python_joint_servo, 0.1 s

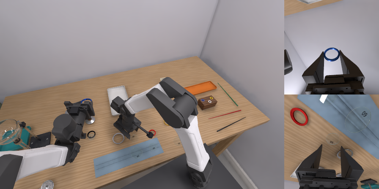R joints 25 30 109 30 90 0, 388 -151 32, 17 7 -98, -42 91 0, 58. L joints 34 26 125 -65 101 -3, 532 17 225, 91 -40 7, 40 92 3, 49. Camera 26 -35 747, 62 -30 -73, -43 -90 0
right.servo_j([0.429, 0.531, 1.905, 0.520, 1.573, -0.009])
right.gripper.move(0.058)
left.servo_j([0.600, 0.449, 2.186, -1.132, 1.755, -0.045])
left.gripper.move(0.049)

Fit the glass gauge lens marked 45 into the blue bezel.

right.servo_j([0.429, 0.537, 1.905, 0.520, 1.573, -0.009])
left.gripper.move(0.048)
